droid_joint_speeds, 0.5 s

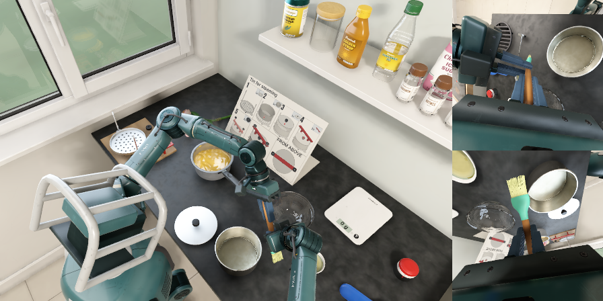R joints 124 32 -116 93 -36 57 133, 473 -33 198, -1 58 -82, -100 -1 0, 14. L joints 117 31 -97 91 128 -65 73, 472 5 238, 5 -56 -83, -25 79 -55, 13. Torso joints 254. Base. Camera 155 -399 1091, 27 61 -75, 92 -39 1

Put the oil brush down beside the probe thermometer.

[0.00, 0.00, 0.00, 0.00, 0.00, 0.00, 0.00, 1.00, -0.01, 0.00, 0.00, 0.00, 0.00, 0.01, 0.00, 0.64, 0.000, 0.000, 0.000, 0.000]
